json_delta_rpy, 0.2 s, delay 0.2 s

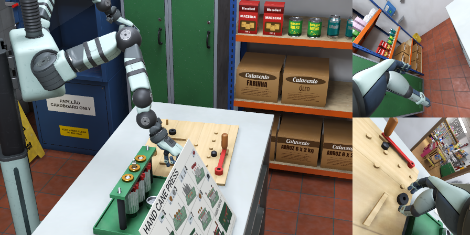R 419 -513 40, 0 1 -100, 72 -70 0, 43, tips 13 12 104, 20 67 105, 6 67 105, -8 34 56. L 489 276 246, 0 0 -100, -100 0 0, 81, tips 13 10 103, 18 -89 104, 3 -89 105, -11 -90 102. Base. Camera -88 -1901 1013, 31 83 -47, 93 -36 -3

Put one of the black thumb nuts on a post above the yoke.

{"right": {"position": {"x": -0.3, "y": 0.8, "z": -1.2}, "grip": 0.54}}
